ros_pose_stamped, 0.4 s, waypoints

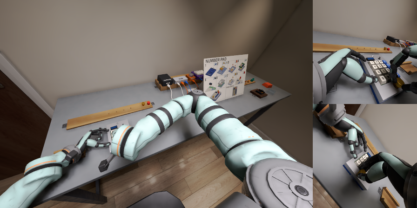R 395 -8 50, -1 0 -100, 98 19 -1, 10, tips 13 29 104, 20 50 104, 4 54 105. L 457 46 35, -1 -87 -50, -100 2 0, 37, tips 16 -5 105, 16 -73 106, 6 -37 61. Base. Camera 173 -35 490, 63 -34 -70, -40 -91 8
right_pose: {position: {x: 0.3946, y: -0.0077, z: 0.0505}, orientation: {x: -0.637, y: -0.771, z: 0.003, w: 0.004}}
right_gripper: {position: 0.0105}
right_thumb: {thumb_x: 0.0134, thumb_y: 0.0288, thumb_z: 0.1037}
right_index: {index_x: 0.0202, index_y: 0.0500, index_z: 0.1041}
right_middle: {middle_x: 0.0044, middle_y: 0.0538, middle_z: 0.1051}
left_pose: {position: {x: 0.4568, y: 0.0457, z: 0.0347}, orientation: {x: 0.606, y: -0.617, z: 0.354, w: 0.357}}
left_gripper: {position: 0.0374}
left_thumb: {thumb_x: 0.0165, thumb_y: -0.0049, thumb_z: 0.1048}
left_index: {index_x: 0.0157, index_y: -0.0732, index_z: 0.1058}
left_middle: {middle_x: 0.0056, middle_y: -0.0367, middle_z: 0.0613}
base: {forward: 0.0000, left: 0.0000, turn_left: 0.000}

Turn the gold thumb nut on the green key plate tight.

right_pose: {position: {x: 0.3964, y: -0.0084, z: 0.0507}, orientation: {x: -0.703, y: -0.711, z: 0.002, w: 0.001}}
right_gripper: {position: 0.0005}
right_thumb: {thumb_x: 0.0132, thumb_y: 0.0419, thumb_z: 0.0993}
right_index: {index_x: 0.0187, index_y: 0.0460, index_z: 0.1026}
right_middle: {middle_x: 0.0054, middle_y: 0.0448, middle_z: 0.1016}
left_pose: {position: {x: 0.4569, y: 0.0457, z: 0.0310}, orientation: {x: 0.609, y: -0.616, z: 0.349, w: 0.358}}
left_gripper: {position: 0.0375}
left_thumb: {thumb_x: 0.0126, thumb_y: -0.0049, thumb_z: 0.1047}
left_index: {index_x: 0.0122, index_y: -0.0727, index_z: 0.1054}
left_middle: {middle_x: 0.0055, middle_y: -0.0367, middle_z: 0.0611}
base: {forward: -0.0001, left: 0.0007, turn_left: 0.000}
